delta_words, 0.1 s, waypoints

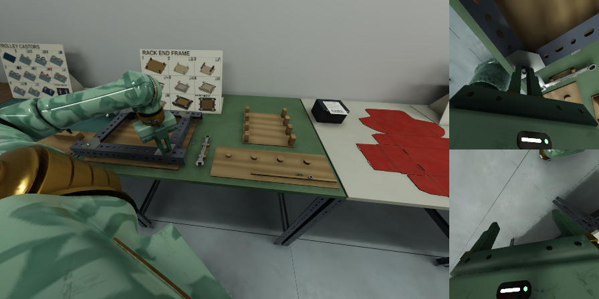R 487 240 -225, 1 100 0, -74 1 67, 110. L -204 371 365, 1 100 0, 78 -1 62, 12. Base. Head 42 46. Camera 447, 0 72 70, 100 0 0

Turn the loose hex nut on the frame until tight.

R left 1 away 1 tipaway 0 L left 2 away 1 cw 27 close 3 B500500500 E499500
